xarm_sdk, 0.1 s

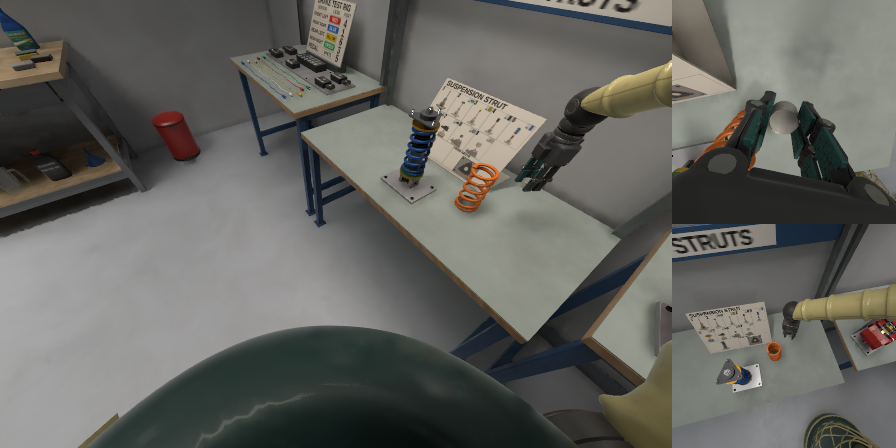R 745 -571 161, 1 0 -100, -99 -12 -1, 33. Base. Camera 127 3 661, 63 4 -77, 6 -100 0
arm.set_servo_cartesian([744.6, -570.7, 160.7, -179.7, -0.3, -83.2])
arm.set_gripper_position(247)
base.move(0.0, 0.0, 0.0)

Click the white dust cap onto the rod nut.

arm.set_servo_cartesian([754.7, -550.2, 209.1, -180.0, -0.2, -83.2])
arm.set_gripper_position(149)
